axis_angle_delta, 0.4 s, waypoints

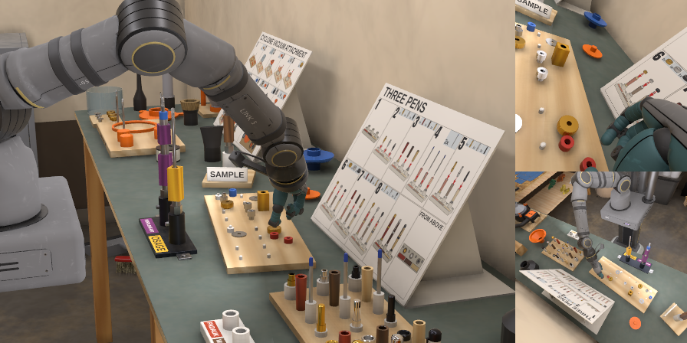R 538 131 833, -16 19 -97, 76 65 0, 16, tips 14 19 90, 14 60 92, 5 36 62. Base. Camera 91 -1221 1339, 27 92 -28, 96 -29 -1

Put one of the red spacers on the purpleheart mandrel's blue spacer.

position: 1.0 -1.2 -1.5; rotation: -0.11 -0.26 -0.96 1.3; gripper: 1.6; thumb: 0.0 0.0 0.0; index: 0.0 0.0 0.0; middle: 0.0 0.0 0.0
